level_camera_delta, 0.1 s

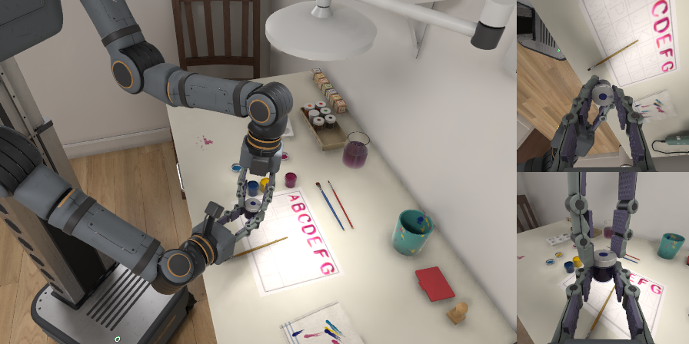R -15 674 547, 59 24 77, 79 3 -61, 29. L -7 635 555, -13 99 -11, 99 11 -13, 36. Camera 838, 0 71 71, 100 0 0

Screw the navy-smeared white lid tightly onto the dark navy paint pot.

R500500500500500500486 L500500500494555493484
